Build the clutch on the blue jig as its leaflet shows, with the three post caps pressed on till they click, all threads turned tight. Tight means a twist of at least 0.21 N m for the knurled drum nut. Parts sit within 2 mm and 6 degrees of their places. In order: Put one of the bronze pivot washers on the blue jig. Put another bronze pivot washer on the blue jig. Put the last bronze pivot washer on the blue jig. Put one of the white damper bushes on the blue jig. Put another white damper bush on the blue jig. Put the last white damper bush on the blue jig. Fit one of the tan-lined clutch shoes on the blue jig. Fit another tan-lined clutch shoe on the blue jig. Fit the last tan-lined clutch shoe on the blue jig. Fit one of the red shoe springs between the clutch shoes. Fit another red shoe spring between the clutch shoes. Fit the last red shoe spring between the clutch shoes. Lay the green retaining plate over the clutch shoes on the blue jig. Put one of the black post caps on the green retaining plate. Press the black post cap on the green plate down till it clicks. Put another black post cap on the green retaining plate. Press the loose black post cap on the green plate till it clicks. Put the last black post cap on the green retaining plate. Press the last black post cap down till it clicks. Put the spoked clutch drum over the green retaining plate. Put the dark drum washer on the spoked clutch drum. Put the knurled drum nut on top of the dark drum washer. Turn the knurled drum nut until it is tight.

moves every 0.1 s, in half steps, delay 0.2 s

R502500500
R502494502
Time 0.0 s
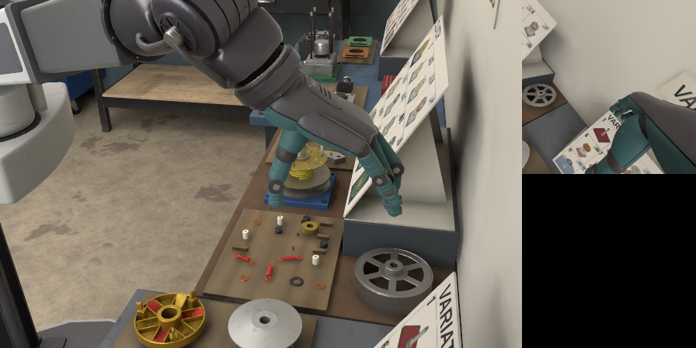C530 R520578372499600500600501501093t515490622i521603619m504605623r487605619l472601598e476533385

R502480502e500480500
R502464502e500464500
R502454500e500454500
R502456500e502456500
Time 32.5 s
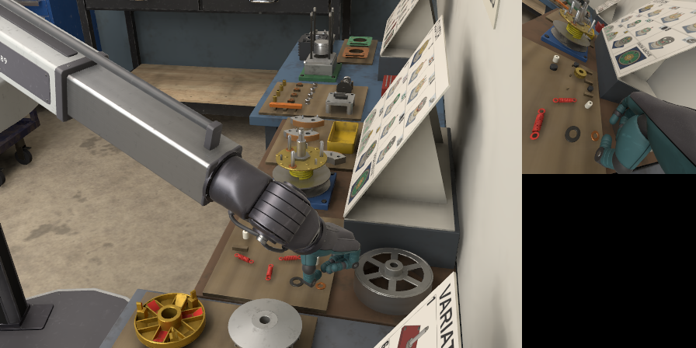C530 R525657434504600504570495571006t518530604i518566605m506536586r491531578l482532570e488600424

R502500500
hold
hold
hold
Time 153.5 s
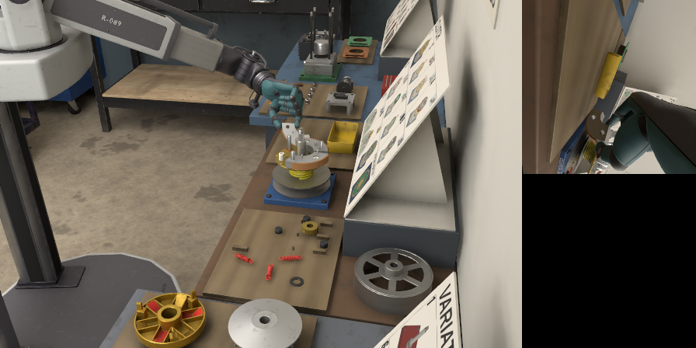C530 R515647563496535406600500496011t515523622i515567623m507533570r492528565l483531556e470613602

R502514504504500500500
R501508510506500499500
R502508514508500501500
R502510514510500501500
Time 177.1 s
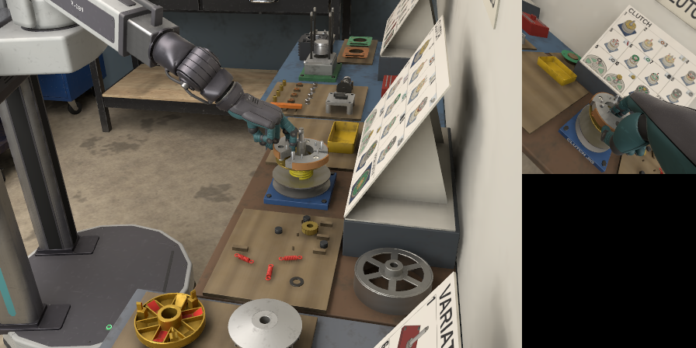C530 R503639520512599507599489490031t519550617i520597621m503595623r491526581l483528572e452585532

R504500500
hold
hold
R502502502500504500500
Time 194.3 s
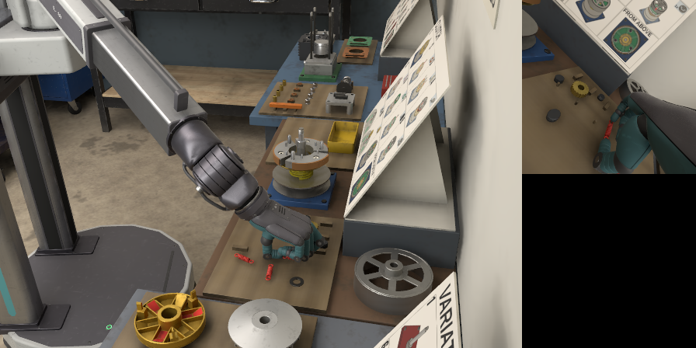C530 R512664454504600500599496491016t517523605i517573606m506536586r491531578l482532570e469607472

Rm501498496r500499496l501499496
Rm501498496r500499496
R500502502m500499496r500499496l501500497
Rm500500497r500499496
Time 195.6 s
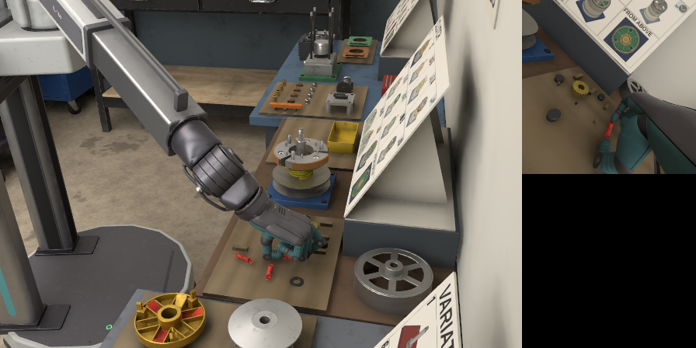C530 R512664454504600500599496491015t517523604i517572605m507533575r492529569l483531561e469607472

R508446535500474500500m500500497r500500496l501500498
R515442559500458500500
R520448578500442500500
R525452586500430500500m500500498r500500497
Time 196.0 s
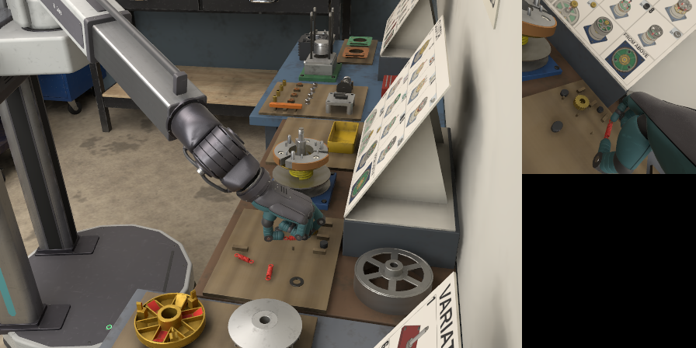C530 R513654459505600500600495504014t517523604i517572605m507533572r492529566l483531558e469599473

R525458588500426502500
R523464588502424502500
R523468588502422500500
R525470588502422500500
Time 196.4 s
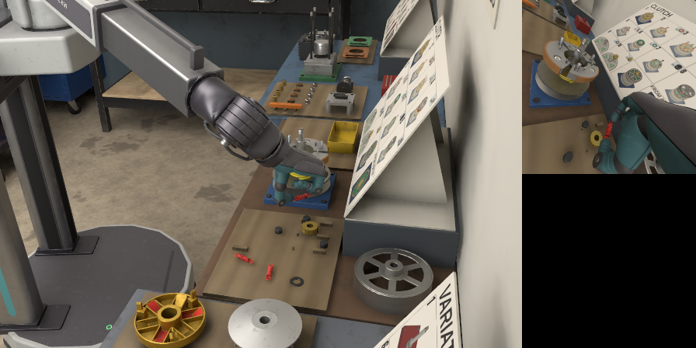C530 R518644478504600501584496554014t517523604i517572605m507533570r492529565l483531557e478590477

R525474590502424502500
R525476592502428502500
R525478592502434502500
R523486586502444502500
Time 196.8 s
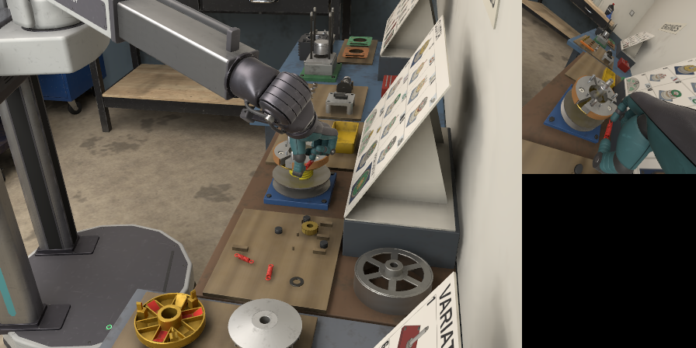C530 R523638497503600504541495591014t517523604i517572605m507533570r492529564l483531557e494584484

R519494574502458502500
R515502555502472502500
R510510535500482500500
R506512517500492500500
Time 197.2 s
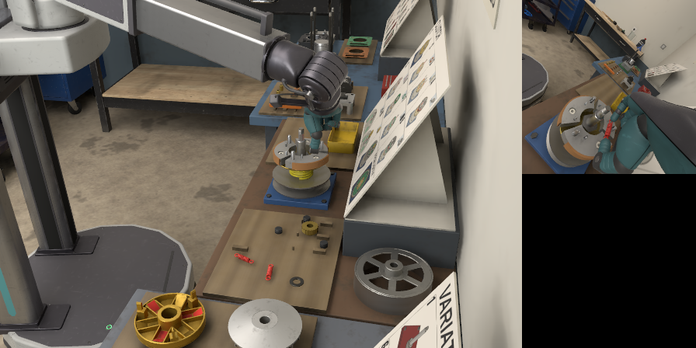C530 R527635514500600505505495600014t517523604i517572605m507533570r492529564l483531557e509582498

R503510506
hold
R500502500
hold
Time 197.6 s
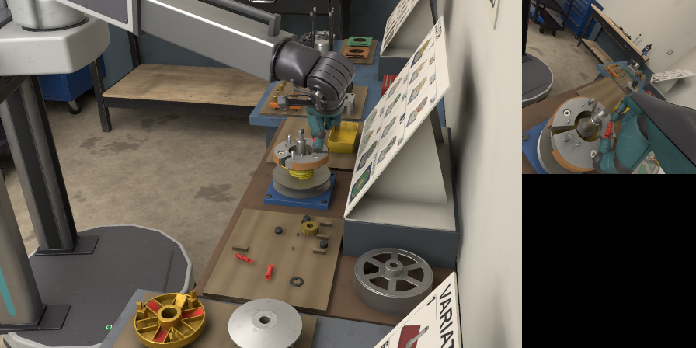C530 R528637518500600505499495600014t517523604i517572605m507533570r492529564l483531557e512583502

R500500500500498500500
hold
hold
hold
R502500500500502500500
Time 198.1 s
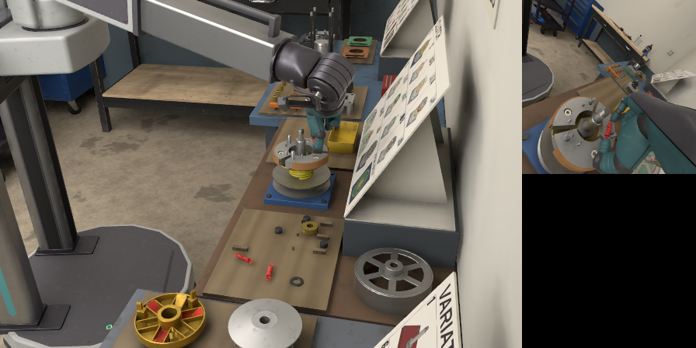C530 R528638517500600506498494600014t517523604i517572605m507533570r492529564l483531557e512584502

R504500500
R506500499500502500500
R506502499500504500500
hold
R502504498
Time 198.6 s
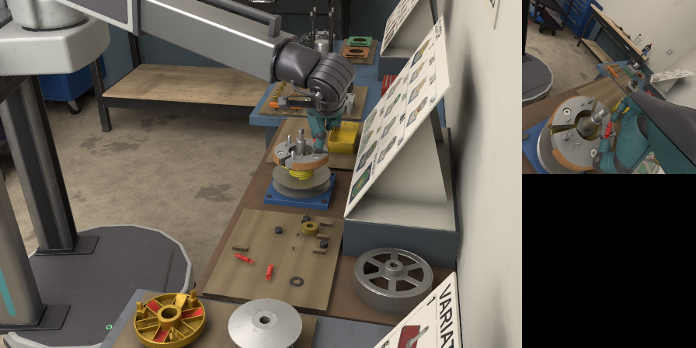C530 R528638517500600506500494600014t517523604i517572605m507533570r492529564l483531557e513584501

R502506500
R500506500
R500506500
R500506500
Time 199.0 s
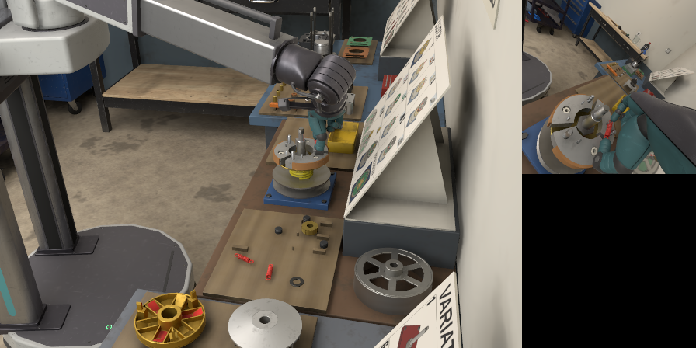C530 R529638517500600506501494600014t517523604i517572605m507533570r492529564l483531557e513585501

hold
R502504502
R502506502
R500508500
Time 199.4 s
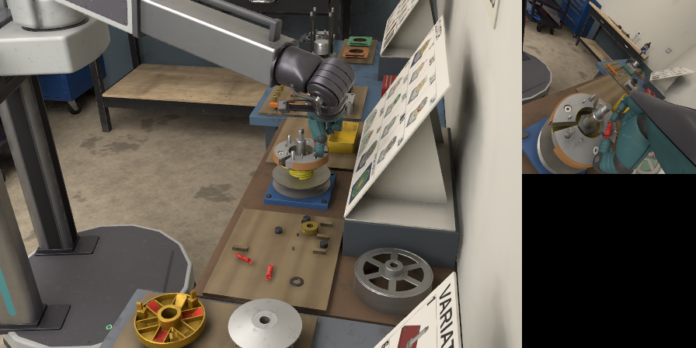C530 R529640517500600506501494600014t517523604i517572605m507533570r492529564l483531557e513586501

R500506500
R502500500
hold
hold
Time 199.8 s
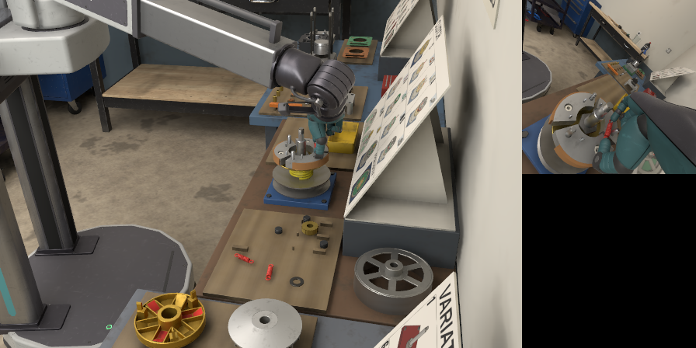C530 R529640517500600506501494600014t518523604i517572605m507533570r492529564l483531557e513586501

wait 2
Rt500505499
Rt500502499i500497499r500500499l500501500
Rt500499500i500501500r500500499l501500500
Rr499500500l500500501
Ri500501500r499500500l500499500
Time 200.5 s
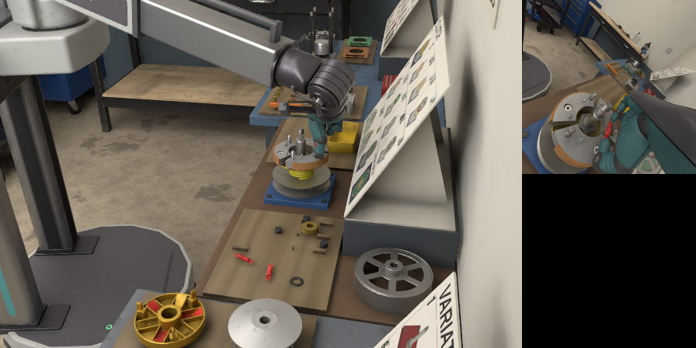C530 R529640517500600506501494600014t518523604i517572605m507533570r492529564l483531557e513586501

Rt500499501i500501500r499500500
Rt500498501i500502500r501500500
Rt499495502i499506500m500500502r500500501l501500502
Rt498493503i498507503m500501508r500501505l501499505
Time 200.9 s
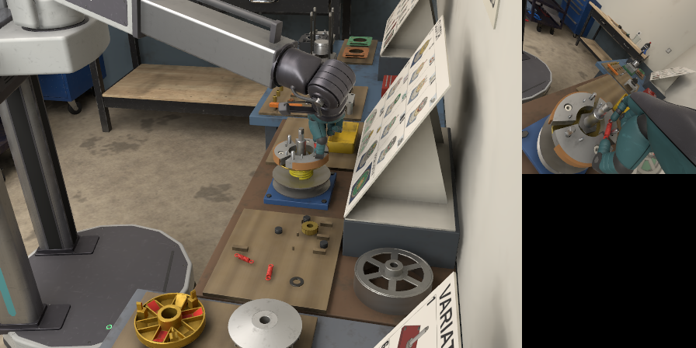C530 R529640517500600506501494600016t518522604i517574605m507533570r492529565l482530557e513586501

Rt498494502i499505502m500501511r499501506l500501508
Rm500502511
Rm500503508r500501503l499503507
Rm500502506r500501503l500502507
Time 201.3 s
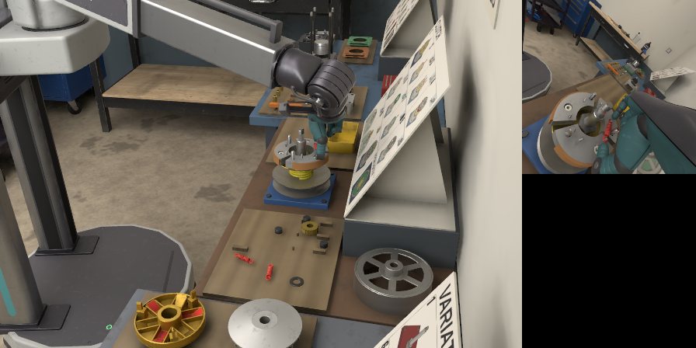C530 R529640517500600506501494600025t516516607i516581607m507533577r492529569l483530561e513586501

R500490500r500501503
R500474500r499501503l500501504
R495454491500510500500r499501503
R485436476500526500500
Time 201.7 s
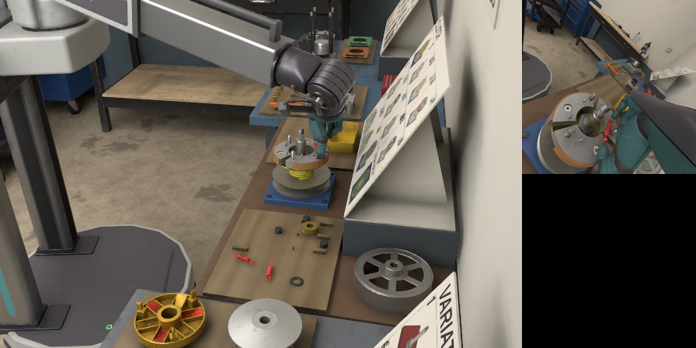C530 R529639517500600505501495600028t516515607i516581607m507536586r492531575l482532568e513585501

R470436453500542500500r500500501
R455446431500554500500l501500501
R448462420500562500500
R445478416500568500500
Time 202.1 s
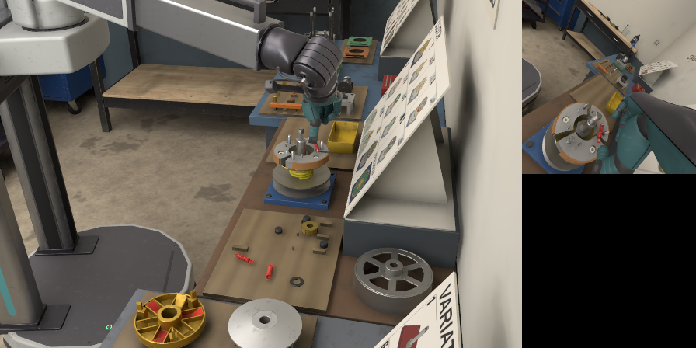C530 R525627511501600505519495598028t516515607i516581607m507536586r491532578l481533570e504575497

R447492416500570500500
R447500418500572500500
R450508420500574500500
R450516422498574500500
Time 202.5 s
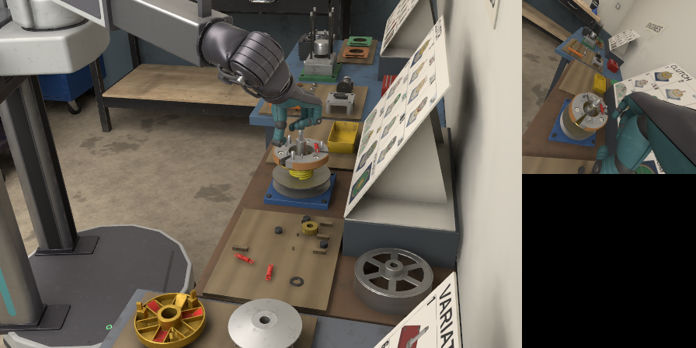C530 R513622493503600504564495576028t516515607i516581607m507536586r491532578l482532571e480570486

R452526423498574500500
R452532425498574500500
R455542427498572500500
R457554431498570500500
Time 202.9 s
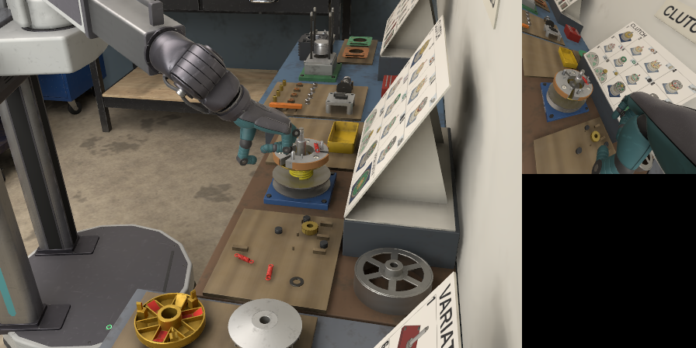C530 R502625475505600503595495530028t516515607i516581607m507536586r491532578l482532571e460572482

R462566438498568500500
R469578447498564502500
R477580461496554502500
R487576475496540502500
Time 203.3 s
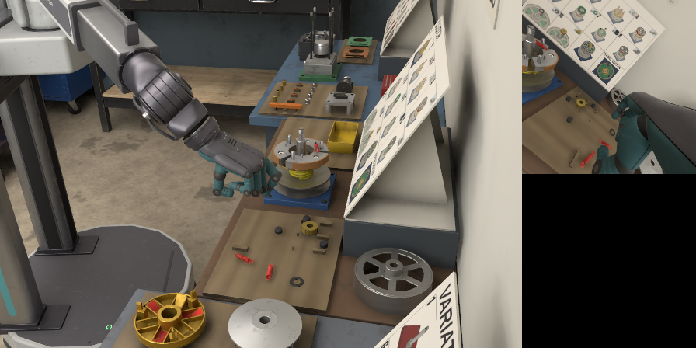C530 R492636460505600500597495476028t516515607i516581607m507536586r491532578l482532571e449582483

R495564489498528502500
R500548496498518500500
R502530500498510500500
R502516502498506502500
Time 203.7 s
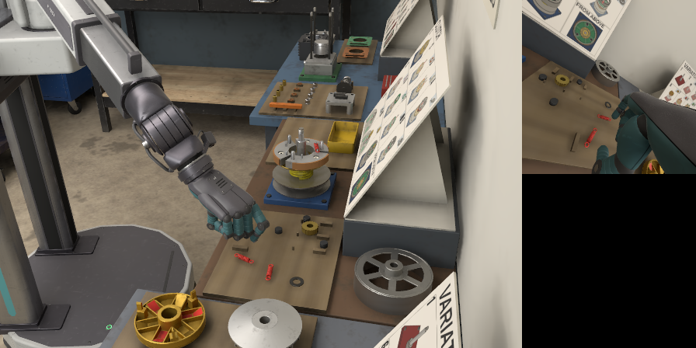C530 R488650453504600499585496448028t516515607i516581607m507536586r491532578l482532571e448595486

R502510502
hold
hold
hold
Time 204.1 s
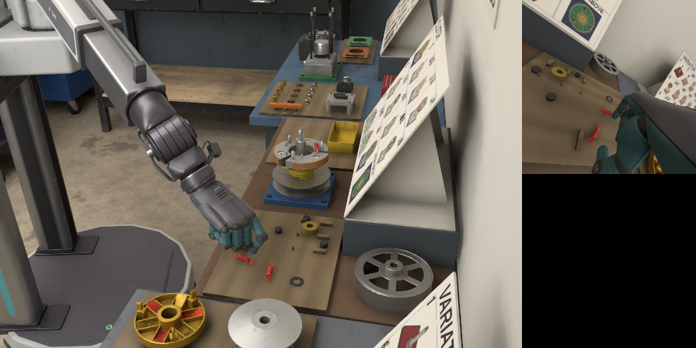C530 R488656453503600497581496441028t516515607i516581607m507536586r491532578l482532571e449599487

hold
R505510505
R509522509
R511526509
R509524505
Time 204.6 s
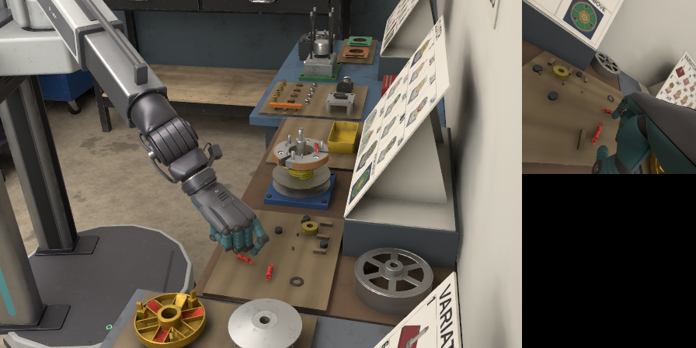C530 R488658454503600497581496442028t516515607i516581607m507536586r491532578l482532571e449600488

R504520503
R502516502500498500500
R500510500
R500506500500500500500
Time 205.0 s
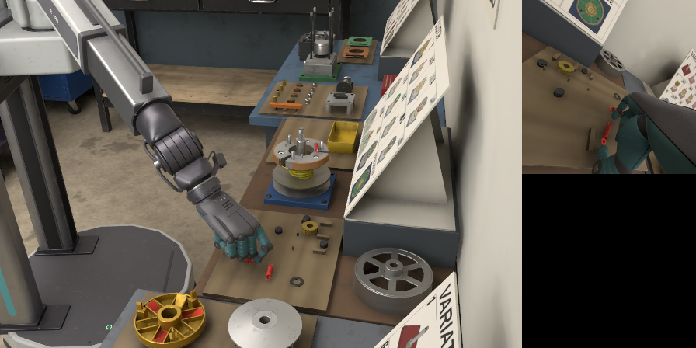C530 R490663455503600497581496442028t516515607i516581607m507536586r491532578l482532571e451604488

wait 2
R502500500
R502498500500502500500
hold
R500498502500504500500
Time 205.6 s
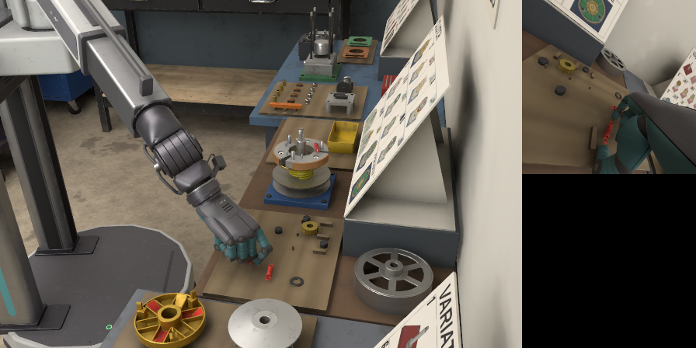C530 R489664455503600498581496442028t516515607i516581607m507536586r491532578l482532571e451605488

R500500502
hold
hold
hold
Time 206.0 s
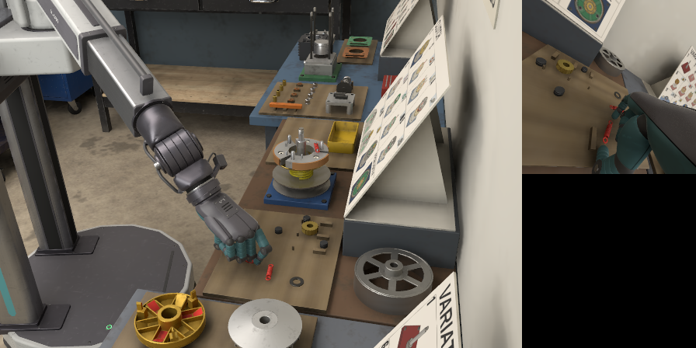C530 R489664455503600498580496440028t516515607i516581607m507536586r491532578l482532571e451605489

Rt501504499i501496498
Rt501505498i501495498
Rt501505498
Rt501504498i500497499
Rt500504498i500495500
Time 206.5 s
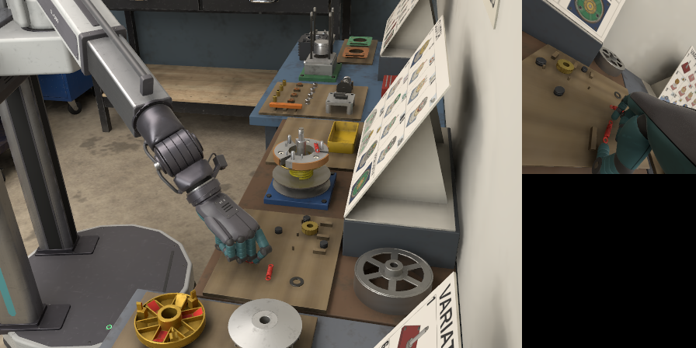C530 R489664455503600498580496440023t516518606i517577605m507536586r491532578l482532571e451605489

Rt500504499i500495500
Rt501505499i501495500
Rt501505500i501495500
Ri501495500
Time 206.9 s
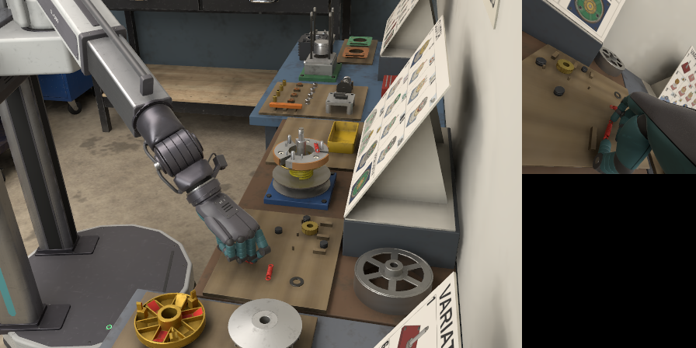C530 R489664455503600498580496440017t517523604i517573605m507536586r491532578l482532571e451605489

Rt500498500i500499500
Rt500501499i500498499m500500498r500499498l501500498
Rm500498496r500499496l501499496
R500502500t500503499i500496499m500498496l502499496
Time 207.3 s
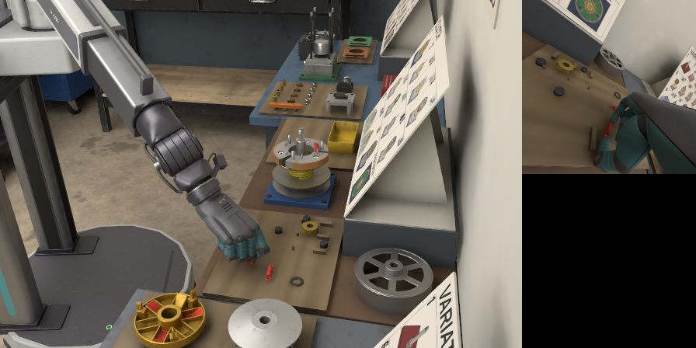C530 R489664455503600498580496440013t517525605i518569605m507536586r491532578l482532571e451605489

Rt500503499m500498496r500499496l502499496
R502502502t500503499m500498496r500499496l501499496
Ri500497499m500499496r500499496
Rm500499496r500499496l501500497
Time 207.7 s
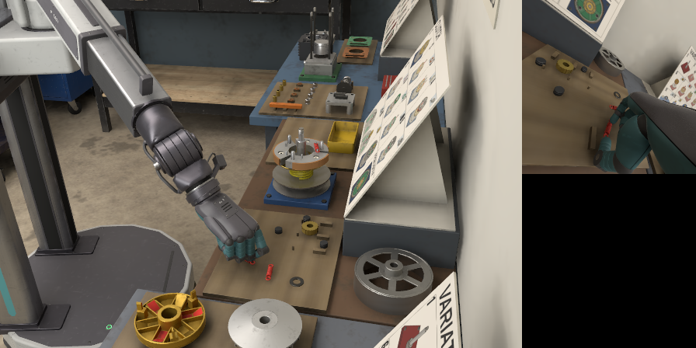C530 R489664455503600498580496440010t517526604i518567605m507534581r492531574l483531566e450605489

Rr500499496
hold
Rt500501500i500498500r500500499
Rt499500500i500500501m500500501r500501501l500500501
Rt500499500i500501500
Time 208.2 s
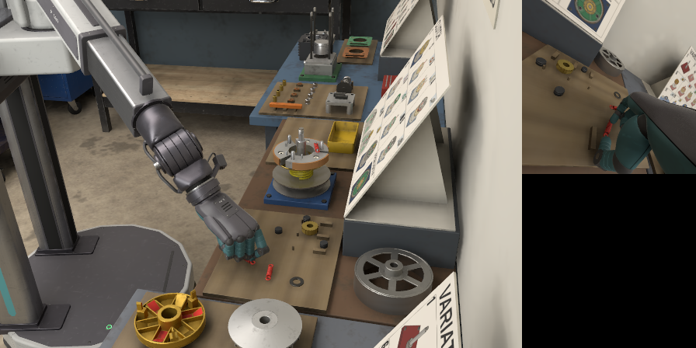C530 R489664455503600498580496440009t518526604i518568605m507532577r492529570l483531562e451605489

Rr500500501
Rt500498500i500502500l500500501
Rt500498500i500503501
Rt499495501i499507501m500501501l500500501
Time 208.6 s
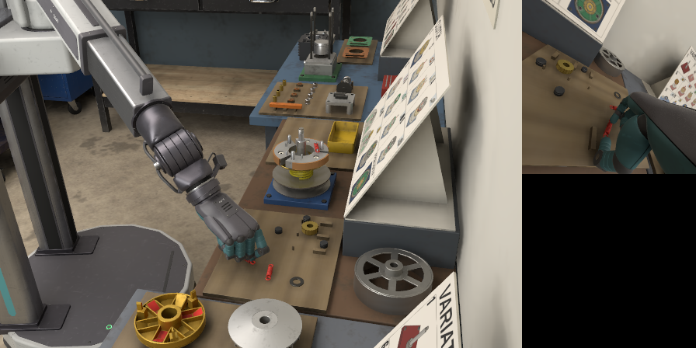C530 R489664455503600498580496440009t518526604i518568604m507532578r492530571l483531562e451605489

Rt499493502i498511501m500502505r500501503l500500502
Rt498492503i497514503m500503506l500501504
Ri498509502m499502506l500501504
Ri499502502m499502504r499501504l500502506
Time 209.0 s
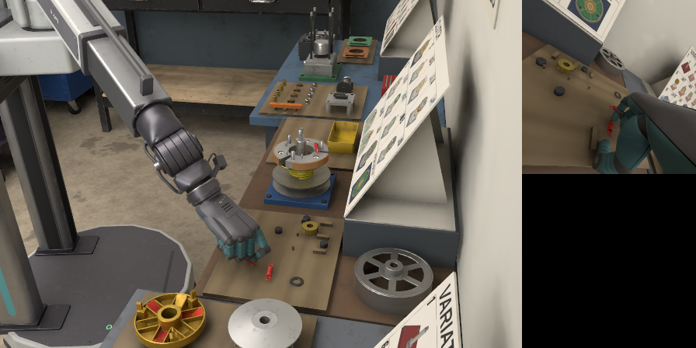C530 R489664455503600498580496440018t517521605i517574605m507533579r492530572l483530563e451605489

Ri500498500m500501503l500501502
Rt500499500m500501502l500501502
R502502500l500501502
Rt500498500
hold
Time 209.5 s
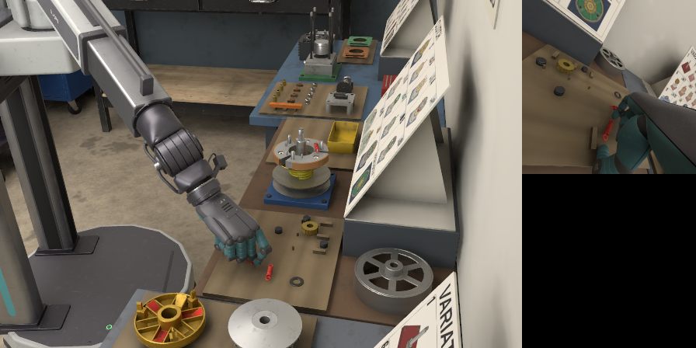C530 R489664455503600498580496440028t516515607i516581607m506536586r491531578l482532569e451605489

Rl500500501
Rl500500501
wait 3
R502502502500504500500
R504500501500508500500
R506500501500510498500
R506502499
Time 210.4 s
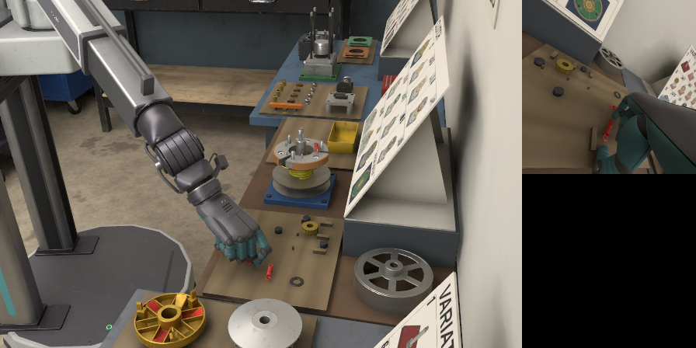C530 R489664455503600498579496438028t515515607i516581607m506536587r491531578l482532570e451605489

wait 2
Rt501502499i501498498
Rt501505498i501495498
R502502502t501505498
Rt501505498i501496499
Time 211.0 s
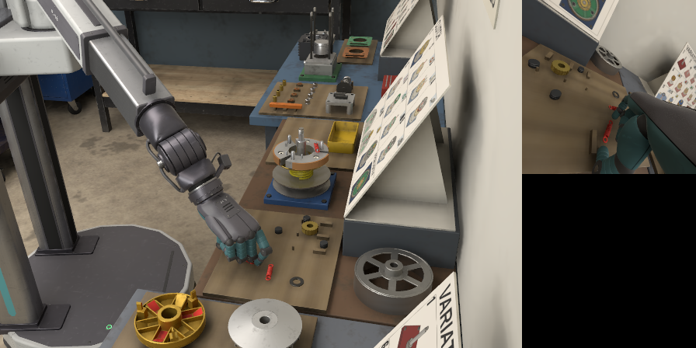C530 R490664454504600498576496436029t515514607i516580607m506536587r491531578l482532570e452606490

Rt501504498i501495500
Rt501504498
Rt500505499i500495500
Rt500505500i500495500
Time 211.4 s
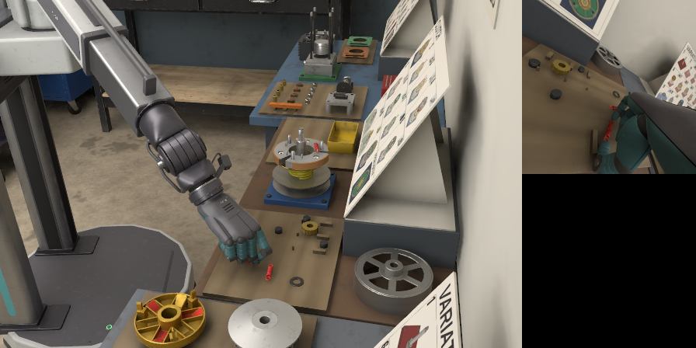C530 R490664455504600498577496436020t517521605i517575605m506536587r491531578l482532570e452606490

Rt500502500i500498499
Rt500503499i500496498m500499496r501499496l501499497
R502502500m500498496
Rt500504499m500498496r500499496l502499496
